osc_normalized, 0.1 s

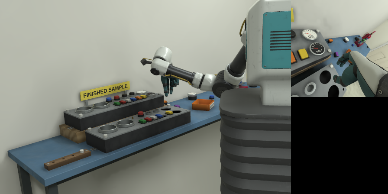R 431 -528 142, 0 0 -100, -8 -100 0, 36, tips 15 21 124, 24 72 125, 7 72 125, -10 40 66, -22 39 59. Base. Camera 98 1066 535, 26 -93 -24, -96 -26 -6

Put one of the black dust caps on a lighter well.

[0.000, 0.000, 0.000, 0.000, 0.000, 0.000, 0.25, 0.000, 0.000, 0.000, 0.000, 0.000, 0.000, 0.000, 0.000, 0.000, 0.000, 0.000, 0.000, 0.000, 0.000, 0.000, -0.041, -0.098, 0.000]
